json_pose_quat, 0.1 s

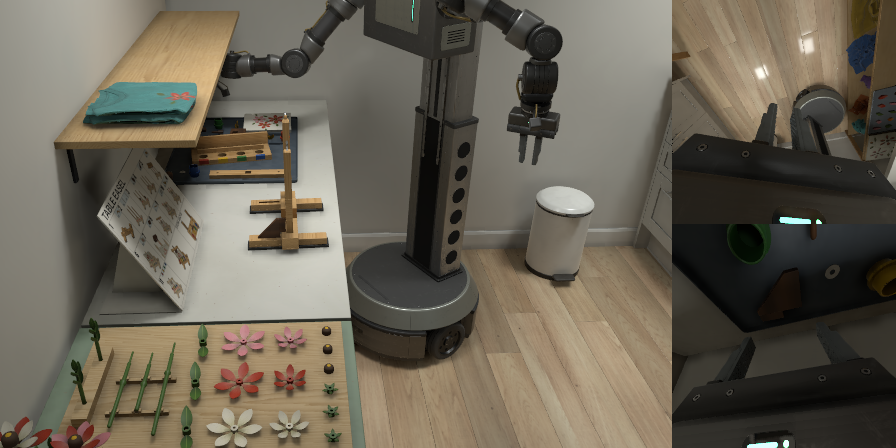R 590 -624 856, 37 -28 -88, 56 83 -3, 86. L 233 664 1071, -9 -3 -100, 48 -88 -2, 20. Base. Camera 1433 1605 1734, -48 -71 -51, -83 55 1
{"right": {"position": [0.590, -0.624, 0.856], "rotation": [0.227, 0.278, 0.930, -0.084], "gripper": 0.086}, "left": {"position": [0.233, 0.664, 1.071], "rotation": [0.004, 0.968, 0.247, -0.049], "gripper": 0.020}, "base": [0.000, 0.000, 0.000]}

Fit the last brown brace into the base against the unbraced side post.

{"right": {"position": [0.591, -0.631, 0.851], "rotation": [0.208, 0.282, 0.934, -0.065]}, "left": {"position": [0.233, 0.664, 1.070]}}
